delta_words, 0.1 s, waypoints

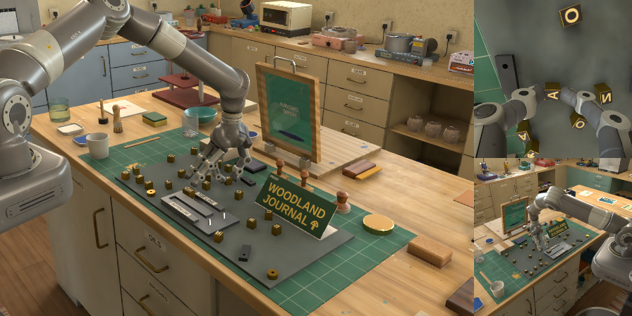R -16 652 1277, -5 100 -2, -87 -5 -49, 17, tips 0 -22 176, 30 123 158, 0 19 178, -30 119 162. Base. Camera 693, 1 42 91, 100 -2 0

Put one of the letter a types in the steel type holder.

R right 0 tipaway 0 close 16t500514494i500494505m500481491r500499501 B500500499
